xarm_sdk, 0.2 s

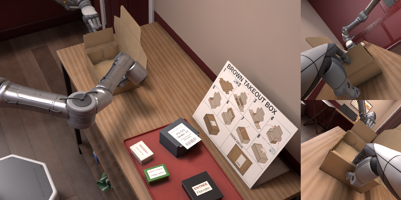R 670 -147 56, 1 22 -98, 3 98 22, 0, tips 18 43 131, 18 61 134, 7 49 67, -12 46 60. L 675 195 113, 0 -53 -85, -1 85 -53, 51, tips 11 -4 133, 16 -94 135, 7 -47 80, -11 -43 72. Base. Camera 162 -1462 1333, 32 64 -70, 89 -45 -1
right.set_servo_cartesian([669.9, -146.7, 56.3, 167.5, 0.3, 178.0])
right.set_gripper_position(0)
right.move_thumb(17.5, 43.0, 131.4)
right.move_index(18.5, 61.3, 134.0)
right.move_middle(7.1, 48.8, 67.4)
right.move_ring(-11.6, 46.4, 60.0)
left.set_servo_cartesian([674.6, 195.4, 112.8, -147.9, -0.3, -179.5])
left.set_gripper_position(416)
left.move_thumb(10.9, -3.6, 133.4)
left.move_index(16.2, -94.1, 135.2)
left.move_middle(6.7, -47.1, 80.3)
left.move_ring(-10.7, -43.5, 71.6)
base.move(0.0, 0.0, 0.0)

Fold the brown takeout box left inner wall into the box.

right.set_servo_cartesian([669.9, -145.2, 37.9, 167.8, -0.2, 178.0])
right.set_gripper_position(1)
right.move_thumb(21.5, 76.0, 114.4)
right.move_index(24.1, 27.5, 114.9)
right.move_middle(7.1, 48.8, 68.4)
right.move_ring(-11.6, 46.5, 60.0)
left.set_servo_cartesian([675.0, 157.1, 114.8, -145.7, -0.4, -179.6])
left.set_gripper_position(302)
left.move_thumb(11.4, -18.1, 134.0)
left.move_index(16.7, -80.3, 135.2)
left.move_middle(6.7, -47.2, 78.8)
left.move_ring(-10.7, -43.5, 69.6)
